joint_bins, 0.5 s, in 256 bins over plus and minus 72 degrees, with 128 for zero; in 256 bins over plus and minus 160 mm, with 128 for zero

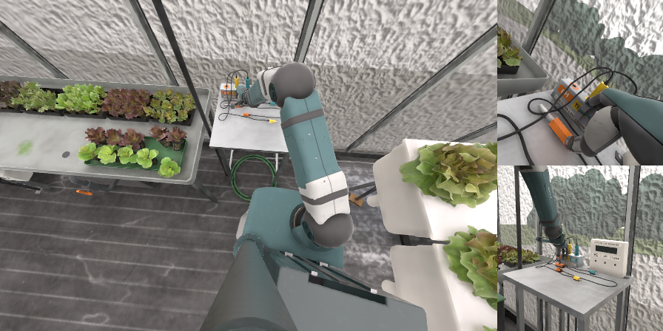R joints -34 56 89 -16 9, 627 407 45, 15 21 -97, 87 43 23, 32, tips 15 24 124, 24 71 125, 7 72 125. Torso joints 697. Camera -6 187 773, 35 9 -93, 25 -97 0

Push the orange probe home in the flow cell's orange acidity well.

128 135 125 124 131 72 128 125 130 128 127 129 128 128 129 128
